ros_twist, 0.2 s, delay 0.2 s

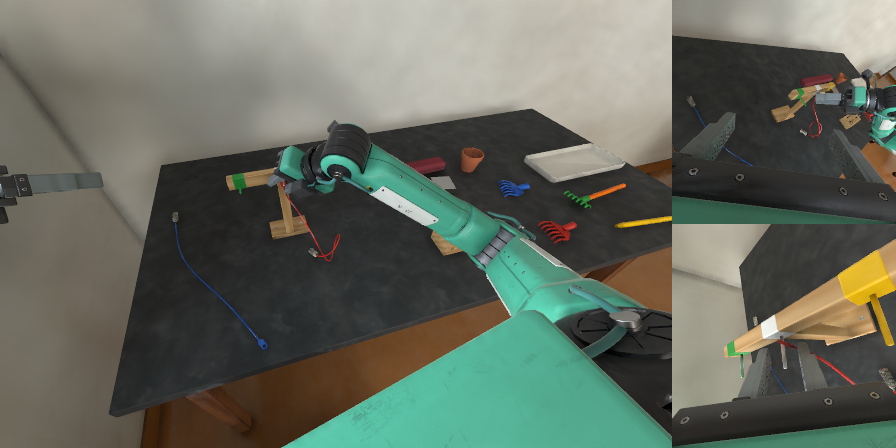R 623 -141 197, 66 40 -64, -16 -75 -64, 32. L 599 168 322, 43 -78 -46, -71 -60 36, 110. Camera 128 -35 586, 62 -30 -72, -43 -90 0

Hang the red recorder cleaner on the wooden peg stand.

right_twist: {linear: {x: -0.159, y: -0.031, z: 0.076}, angular: {x: 0.00, y: 0.00, z: 0.00}}
right_gripper: {position: 0.070}
left_twist: {linear: {x: 0.000, y: 0.000, z: 0.000}, angular: {x: 0.00, y: 0.00, z: 0.00}}
left_gripper: {position: 0.110}
